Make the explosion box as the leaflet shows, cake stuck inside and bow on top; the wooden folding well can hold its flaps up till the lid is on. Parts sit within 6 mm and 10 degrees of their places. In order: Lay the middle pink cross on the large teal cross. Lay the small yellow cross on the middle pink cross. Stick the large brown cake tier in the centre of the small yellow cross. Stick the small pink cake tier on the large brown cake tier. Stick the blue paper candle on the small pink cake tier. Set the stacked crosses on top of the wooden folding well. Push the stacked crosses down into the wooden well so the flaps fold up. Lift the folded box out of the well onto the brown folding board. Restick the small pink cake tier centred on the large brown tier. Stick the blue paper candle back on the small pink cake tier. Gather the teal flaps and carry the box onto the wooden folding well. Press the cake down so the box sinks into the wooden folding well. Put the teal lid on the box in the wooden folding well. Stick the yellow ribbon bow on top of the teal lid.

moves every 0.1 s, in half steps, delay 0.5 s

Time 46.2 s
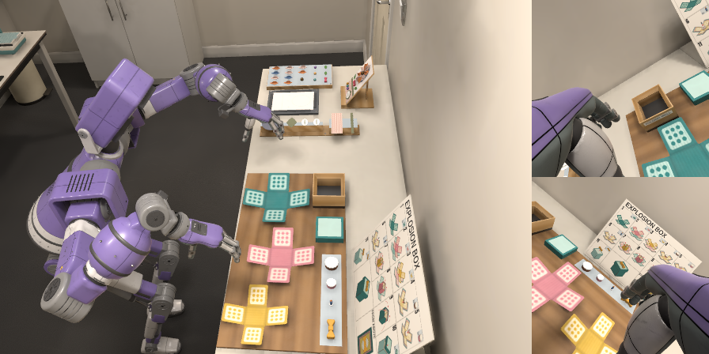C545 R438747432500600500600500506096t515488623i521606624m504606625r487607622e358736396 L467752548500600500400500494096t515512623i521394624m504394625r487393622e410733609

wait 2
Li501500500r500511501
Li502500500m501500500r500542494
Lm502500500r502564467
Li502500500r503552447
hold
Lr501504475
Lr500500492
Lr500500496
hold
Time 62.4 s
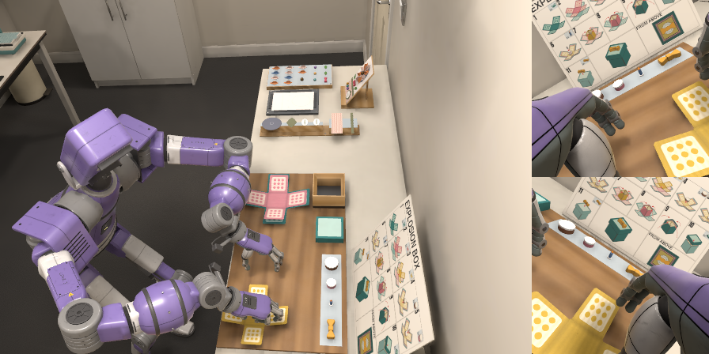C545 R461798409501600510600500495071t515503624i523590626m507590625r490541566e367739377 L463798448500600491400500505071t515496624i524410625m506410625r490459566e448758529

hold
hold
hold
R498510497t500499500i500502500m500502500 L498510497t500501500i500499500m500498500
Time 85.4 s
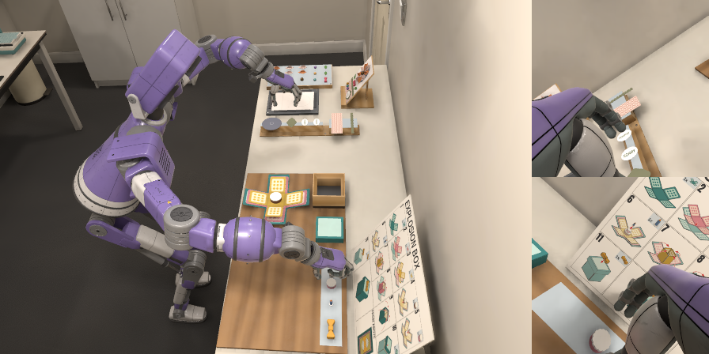C545 R514798445500600500599500511054t515512624i524581626m506581625r490540566e418739447 L486773620500600500400500501061t514491625i524415626m506415625r490460566e413743676

R500530500t500502500i500498500m500499500r500500499
R500514500t500496501i500502500r500499500
Rr500500501
R500500500r500500501
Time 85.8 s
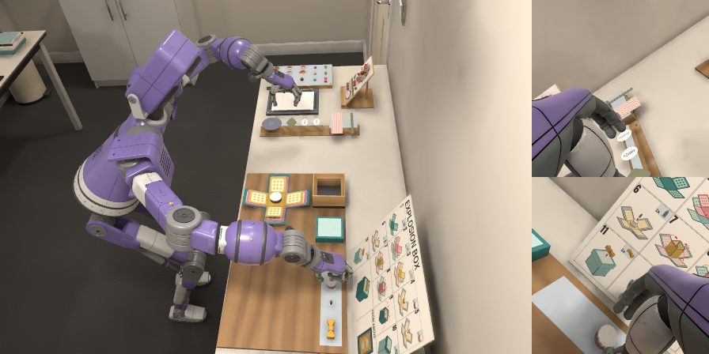C545 R514806445500600500599500511045t515518624i524577626m506578625r490540566e419742448 L486773620500600500400500501061t514491625i524415626m506415625r490460566e413743676

Rt500498500
Rt500505500i500497500m500498501
Rt500509500i500491500m500492501
Rt500512500i500488500m500488500
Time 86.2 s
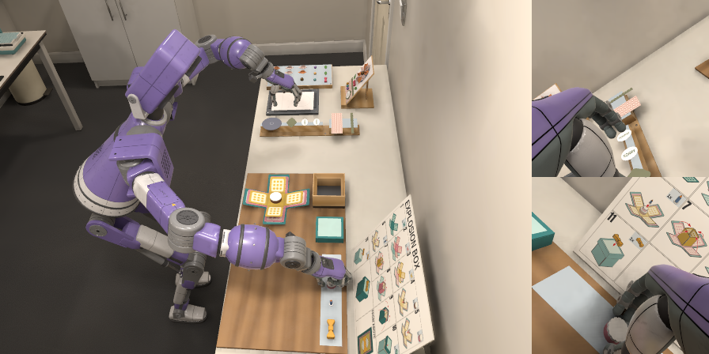C545 R514810445500600500599500511041t515519625i523576625m506576625r490540566e419744448 L486773620500600500400500501061t514491625i524415626m506415625r490460566e413743675

Rt500506500i500494500m500492500
Rt500505500i500494500m500494500
Rt500504498i500498499m500499499
Rt501508498i500496499m500498499r500500497
Rm500498498
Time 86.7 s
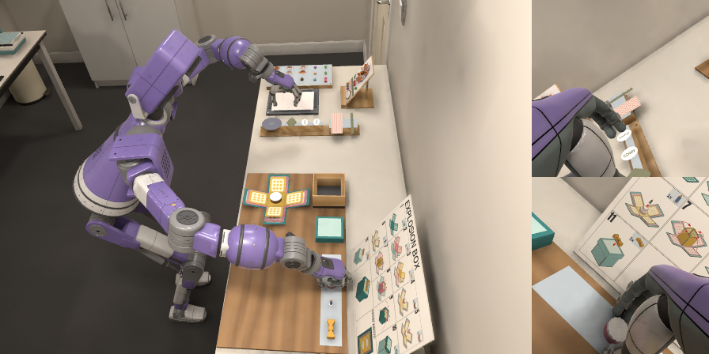C545 R514810445500600500599500511028t515526625i524569626m506570626r490540566e419744448 L486773620500600500400500501061t514491625i524415626m506415625r490460566e413743676

R500498500t501508498i499495499m500496499r500500497
R500488500r500500497
R499476503r500500497
R493470516
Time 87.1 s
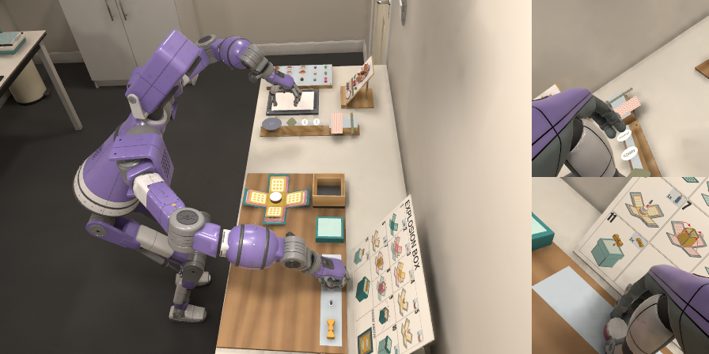C545 R514810445500600500599500511022t515528624i524566625m506566625r490540565e419744448 L486773620500600500400500501061t514491625i524415626m506415625r490460566e413743676

R486470534r500501497
R472480559
R463490578
R457494591r500501499
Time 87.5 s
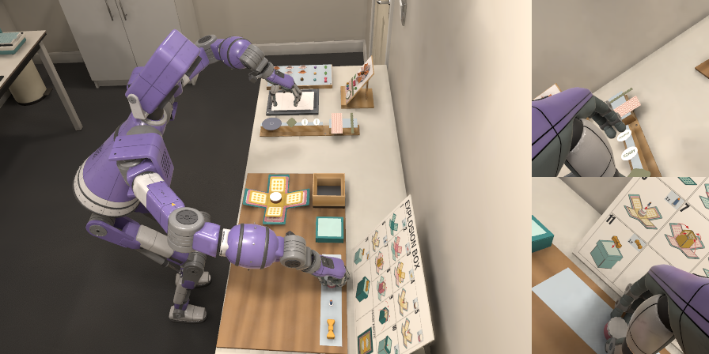C545 R514807446500600500599500511021t515529624i524566625m506565625r490540561e419743448 L486773620500600500400500501061t514491625i524415626m506415625r490460566e413743676

R457494596
R455494600500500500500
R454496598
R454496598
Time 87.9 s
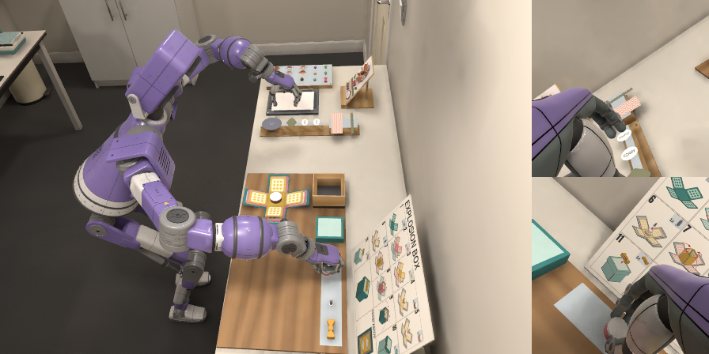C545 R509803457500600500599500511021t515529624i524566625m506565625r490541558e413738445 L486773620500600500400500501061t514491625i524415626m506415625r490460566e413743676

R456498597
R457498599
R456500597
R456502597e530496519
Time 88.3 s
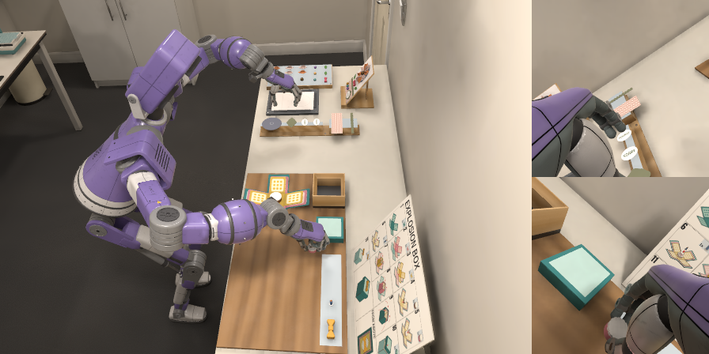C545 R499801478501600499599499511021t515529624i524566625m506565625r490542558e410734443 L486773620500600500400500501061t514491625i524415626m506415625r490460566e413743675

R454502598e540500527
R456502597e547498535
R457502596
R459502590501498502500
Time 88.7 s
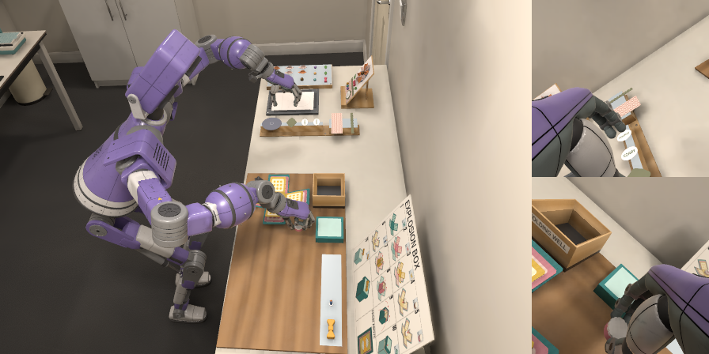C545 R490801499501600499599499511021t515529624i524566625m506565625r490542558e413732445 L486773620500600500400500501061t514491625i524415626m506415625r490460566e413743675

R462500581
R473502556
R484504535
R493504516
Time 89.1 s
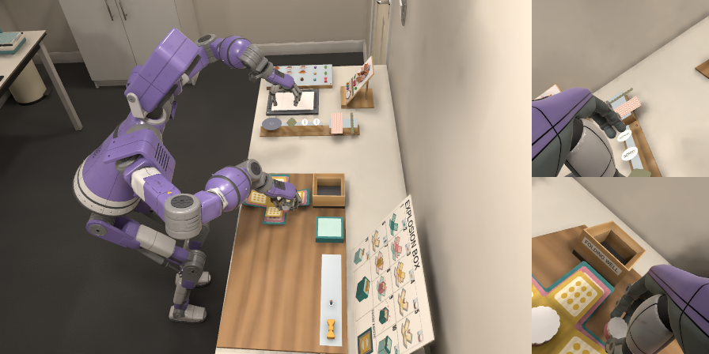C545 R480801520500600500599500511021t515529624i524566625m506565625r490542558e422731452 L486773620500600500400500501061t514491625i524415626m506415625r490460566e413742676

hold
hold
hold
hold
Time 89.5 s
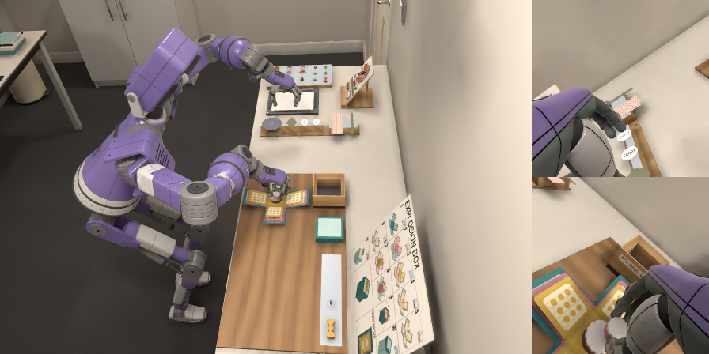C545 R474802533500600500599500512021t515529624i524566625m506565625r490542558e430730460 L486773620500600500400500501061t514491625i524415626m506415625r490460566e413742676

R500506500
R497512499
R497516499
R498514501
R500514500
R500512500t500507499
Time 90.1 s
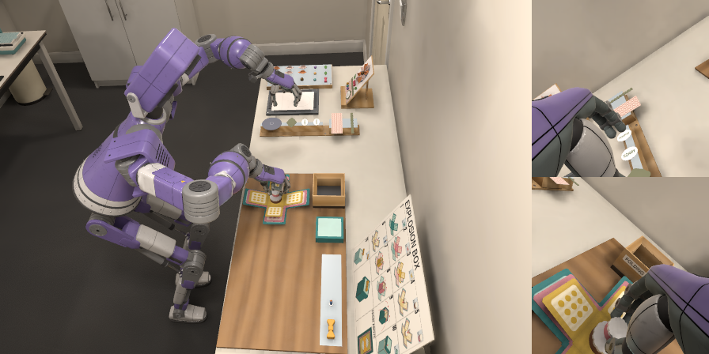C545 R474802533500600500599500512021t515529624i524566625m506565625r490542558e431730461 L486773620500600500400500501061t514491625i524415626m506415625r490460566e413742676

hold
hold
R499508498
hold
